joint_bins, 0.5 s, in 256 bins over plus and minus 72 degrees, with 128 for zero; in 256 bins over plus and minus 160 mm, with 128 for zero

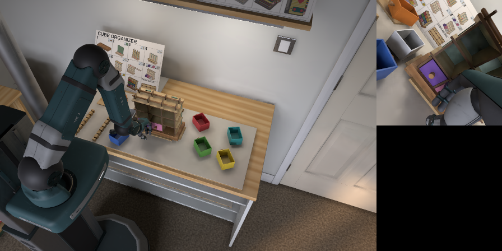R joints -79 47 129 -38 -16, 141 458 73, 18 8 -98, -3 100 7, 17, tips 15 31 125, 21 63 125, 4 63 126. Torso joints 758. Base. Camera 571 -250 1108, -19 62 -76, 94 33 3

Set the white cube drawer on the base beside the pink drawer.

115 117 117 174 70 47 128 128 128 128 128 128 128 128 128 128 128 128 128
